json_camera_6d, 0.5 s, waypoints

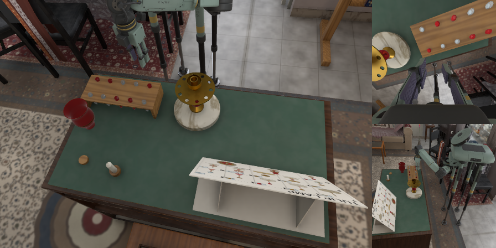R -171 -239 932, 9 47 88, -86 -40 30, 36. Base. Camera 920, -9 -47 -88
{"arm": {"position": [-0.171, -0.239, 0.932], "rotation": [-0.495, 0.787, -0.367, -0.864, -0.402, 0.303], "gripper": 0.036}, "base": [0.000, 0.000, 0.000]}

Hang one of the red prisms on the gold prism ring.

{"arm": {"position": [-0.152, -0.184, 0.993], "rotation": [0.067, 0.873, -0.484, -0.994, 0.102, 0.045], "gripper": 0.036}, "base": [0.000, 0.000, 0.000]}
